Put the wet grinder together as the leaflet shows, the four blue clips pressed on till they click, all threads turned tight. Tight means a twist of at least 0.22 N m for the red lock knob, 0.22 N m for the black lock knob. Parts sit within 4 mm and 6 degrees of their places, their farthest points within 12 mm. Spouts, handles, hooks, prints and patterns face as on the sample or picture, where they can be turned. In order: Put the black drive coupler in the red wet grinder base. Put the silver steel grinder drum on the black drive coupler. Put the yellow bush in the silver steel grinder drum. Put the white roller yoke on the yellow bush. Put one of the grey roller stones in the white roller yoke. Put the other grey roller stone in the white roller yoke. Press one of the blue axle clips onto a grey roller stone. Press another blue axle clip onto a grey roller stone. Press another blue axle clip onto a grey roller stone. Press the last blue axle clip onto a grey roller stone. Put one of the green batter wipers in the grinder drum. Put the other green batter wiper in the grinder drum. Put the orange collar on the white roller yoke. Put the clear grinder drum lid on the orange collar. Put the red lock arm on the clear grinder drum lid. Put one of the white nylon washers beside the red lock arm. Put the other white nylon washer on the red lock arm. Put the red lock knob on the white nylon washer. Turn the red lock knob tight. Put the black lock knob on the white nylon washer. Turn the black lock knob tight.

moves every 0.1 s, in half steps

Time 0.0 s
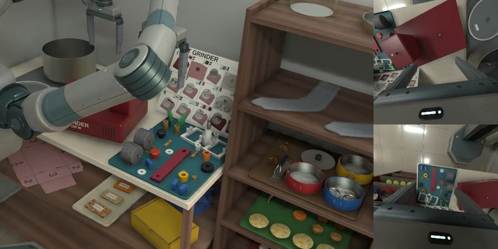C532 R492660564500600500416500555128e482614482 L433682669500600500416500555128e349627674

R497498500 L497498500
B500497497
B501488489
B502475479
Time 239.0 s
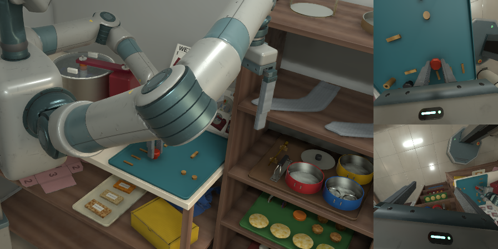C532 R538632474500600500441500581128e500587401 L488749590500600500434500425034e435653649

L496496499
L496486499
L496470499
L498436501
Re505498502 L498412501e494440506
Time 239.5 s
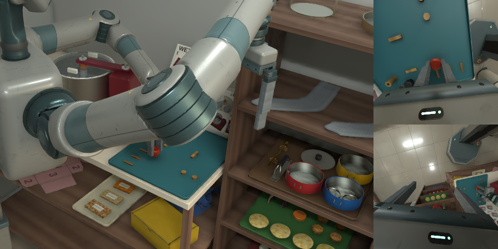C532 R538632474500600500441500581128e500587401 L488745590500600500434500425034e434650650

L498422501
L496454499
L496484501
hold
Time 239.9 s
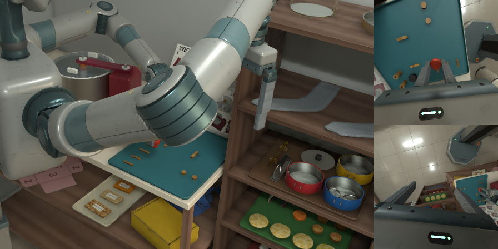C532 R538632474500600500441500581128e500587401 L488735589500600500434500425034e434643650

hold
hold
L488478509499484498500
L476458517499468498500
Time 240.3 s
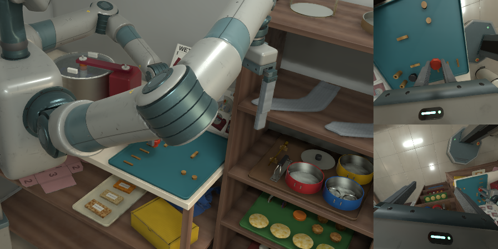C532 R538632474500600500441500581128e500587401 L488735590500600500435500424034e433643650

L467440527500456500500
L463438528500452500500
L464438530500450500500
L465438527500450500500
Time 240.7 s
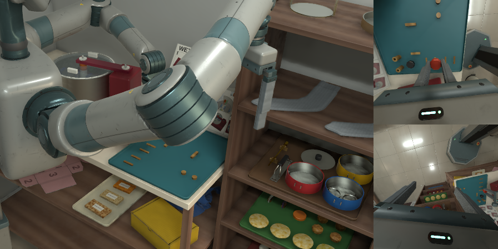C532 R538632474500600500441500581128e500587401 L483725594501600500458500409034e426637655

L465436527500450500500
L465436527501450502500
L464436530501450502500e456458518
L464436530501450502500e455456516
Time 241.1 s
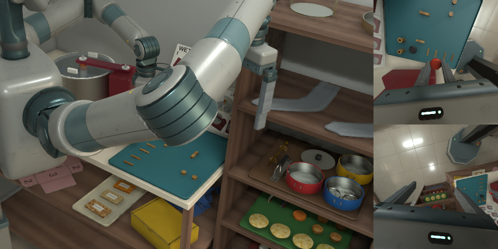C532 R538632474500600500441500581128e500587401 L478715599500600500485500401034e419631658

L464438530500452500500e452456515
L463438528500452500500
L463438528500450500500
L463436528500450500500
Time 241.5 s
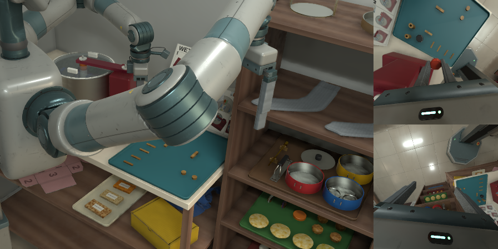C532 R538632474500600500441500581128e500587401 L472705604500600500514500401034e410624661

L466436529500450500500
L466436529500452500500
L466438529500452500500
L463438528500450500500
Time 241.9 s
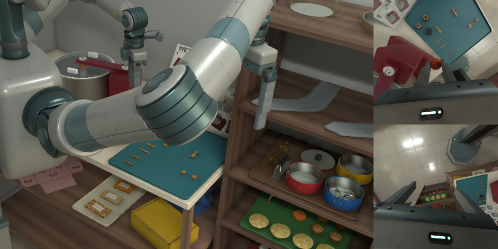C532 R538632474500600500441500581128e500587401 L467694609501600500541500409034e401618663

L463438528499450503500e448462504
L463440528499450503500
L464442530500450500500
L462446531500450500500
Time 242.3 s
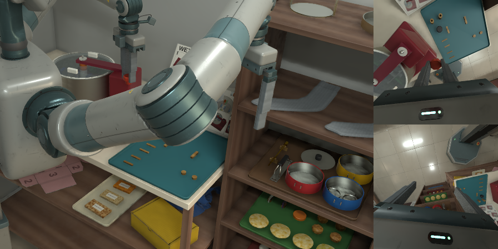C532 R538632474500600500441500581128e500587401 L461684613500600500566500424034e392612664

L460450531500452500500
L459454534500452500500
L459456534501452502500
L457460535501450502500
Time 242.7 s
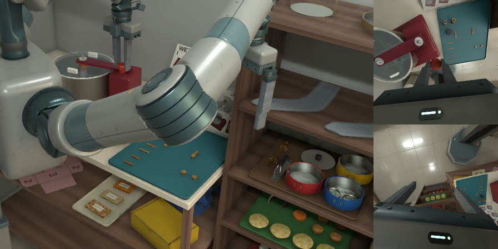C532 R538632474500600500441500581128e500587401 L455677619501600500584499446034e382609664

L457462535500450500500
L454466538500450500500
L451468541500450500500e436492500
L447472543500450500500
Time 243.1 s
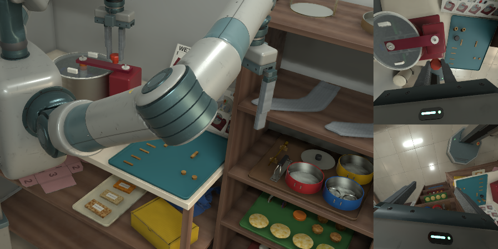C532 R538632474500600500441500581128e500587401 L449671624500600500595499469034e372608665

L448476544500450500500
L446480545500452500500
L444486546501452502500
L442490546501450502500
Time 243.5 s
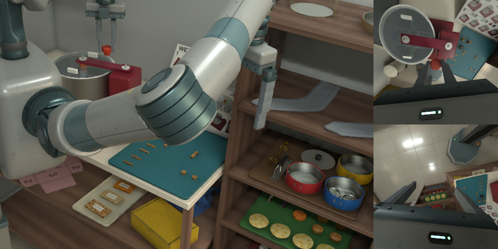C532 R538632474500600500441500581128e500587401 L439667633501600499600499500034e361609665

L442494546501450502500
L443496548500450500500
L441498549500452500500
L441498549500450500500e436522493
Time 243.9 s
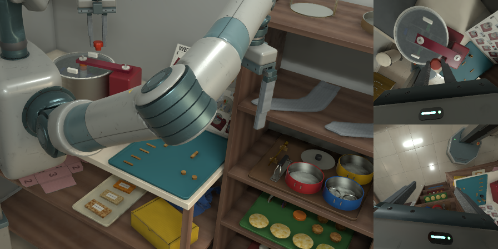C532 R538632474500600500441500581128e500587401 L430667641501600499596500529034e349613665

L441498549501450502500
L441498549501450502500
L441498549501452502500
L444498546503454501500
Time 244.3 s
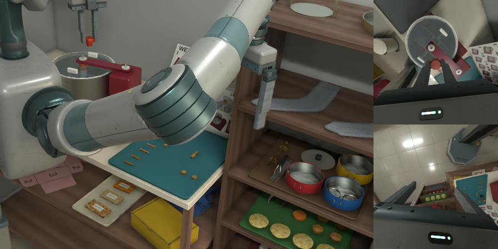C532 R538632474500600500441500581128e500587401 L421667649500600499584500555034e339618663

L460498531502466499500
L478500516
hold
hold
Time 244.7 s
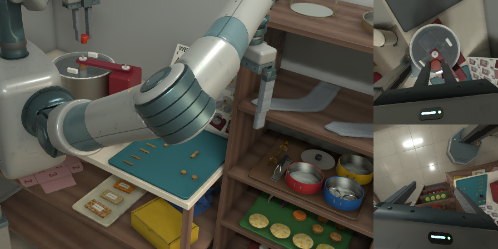C532 R537632474500600500441500581128e500587401 L416667653501600500575499566034e334621663

hold
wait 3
L497498497
hold
hold
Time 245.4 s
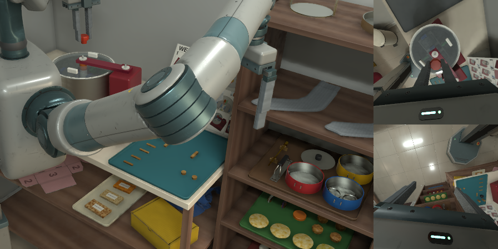C532 R538632474500600500441500581128e500587401 L416667653501600500575499566034e334621663

L491524503
L484550508
L482570509
L488568507500500500500
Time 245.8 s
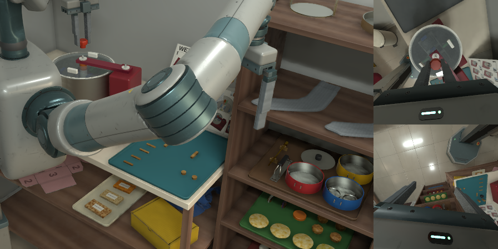C532 R538632474500600500441500581128e500587401 L414673654500600500575500566034e331625663

L494554502
L498538501
L499524498
L499516498
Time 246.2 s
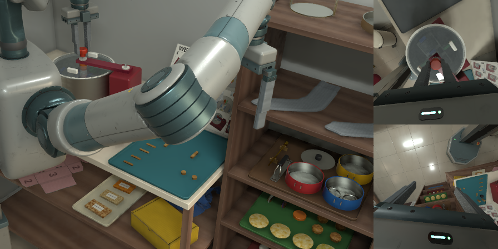C532 R538632474500600500441500581128e500587401 L414681655500600500575500566034e330628663

hold
hold
hold
L499510496500516500500
